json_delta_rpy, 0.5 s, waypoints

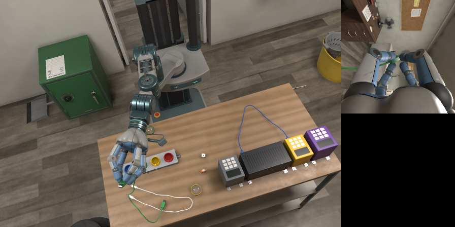R 806 -314 1329, 88 -46 -9, -27 -66 70, 21, tips 0 -21 157, 17 0 155, 0 18 155, -21 0 157. Base. Camera 1169 -155 2186, -53 4 -84, 26 96 -12

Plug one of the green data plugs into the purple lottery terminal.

{"arm": {"position": {"x": -50.7, "y": 38.5, "z": 165.0}, "rotation": {"roll": -3.3, "pitch": -6.6, "yaw": 2.9}, "grip": 0.12, "thumb": {"thumb_x": 0.0, "thumb_y": 2.1, "thumb_z": -0.9}, "index": {"index_x": 0.1, "index_y": 0.0, "index_z": 0.0}, "middle": {"middle_x": 0.0, "middle_y": 0.1, "middle_z": 0.0}, "ring": {"ring_x": 3.4, "ring_y": 1.0, "ring_z": -0.9}}, "base": {"forward": -0.1, "left": 0.0, "turn_left": 0.0}}
